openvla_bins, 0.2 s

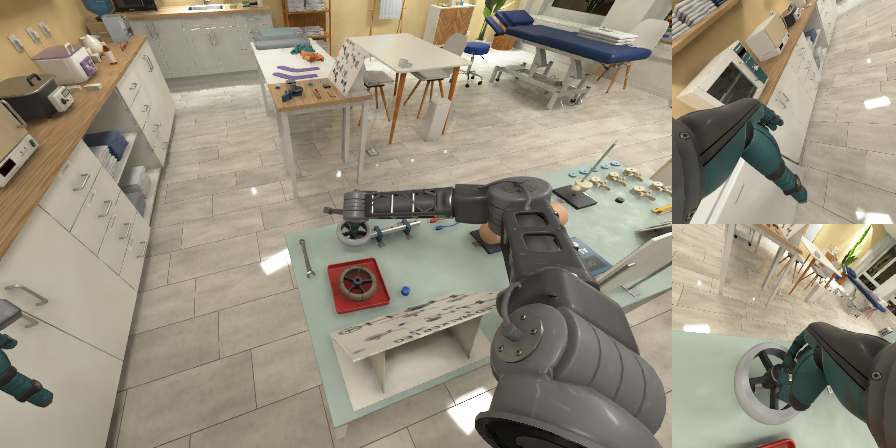R 67 13 908, -1 69 73, 28 -70 66, 2, tips 17 34 106, 19 57 108, 7 45 63, -10 42 56. L -409 190 337, 0 68 73, 86 37 -35, 96, tips 15 12 123, 21 -106 124, 4 -106 125, -13 -107 122. Head -60 47. Camera 766, 0 -68 -73

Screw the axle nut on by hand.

128 129 127 128 186 190 0 128 128 128 128 128 128 128 128 128 128 128 128 128 128 128 128 128 128 255 128 128 128 128 128 128 128 128 128 128 128 128 128 128
